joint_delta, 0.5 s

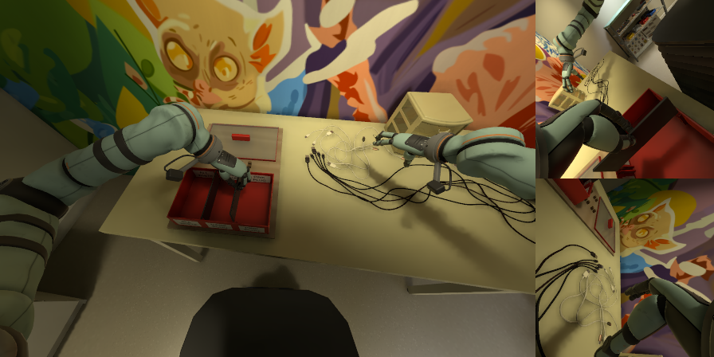R joints 28 85 -21 118 70 -46 11, 539 -337 141, 40 -21 -89, 70 70 15, 81, tips 13 -10 103, 18 89 104, 3 90 105. L joints 62 54 -44 117 115 -88 1, 431 92 125, 0 7 -100, 4 100 7, 0, tips 12 -34 105, 19 -45 105, 4 -46 106. Torso joints 171. Base. Head 2 44. Camera 187 1 533, 55 2 -84, 3 -100 -1

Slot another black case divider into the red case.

Rt500500500i500500500m500500500 L485495498497482508488500t502485494i498510496m499506498 B500500500 E499499
